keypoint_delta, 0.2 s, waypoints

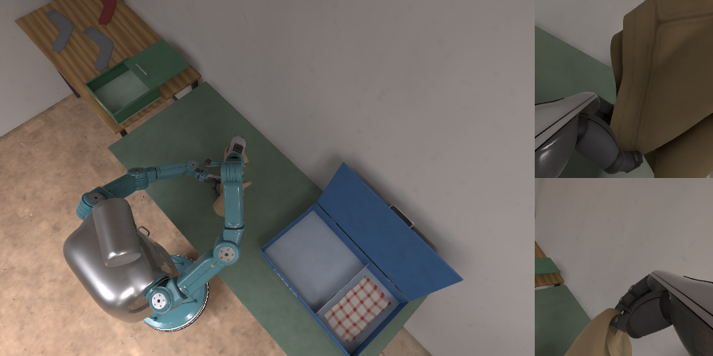R -79 1204 653, -19 92 34, 37 -25 89, 0, tips 17 40 124, 21 58 124, 5 51 127. L -146 1724 663, 38 13 -91, -88 -26 -41, 35, tips 15 -20 124, 21 -71 126, 4 -70 125. Base. Camera 1827, 4 91 41, 100 -4 0

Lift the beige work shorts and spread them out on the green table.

R499499500500501495503499503t502530485i499485493m500486492 L499499500513504506489497495t500494500i500509500m500508500 B500500500
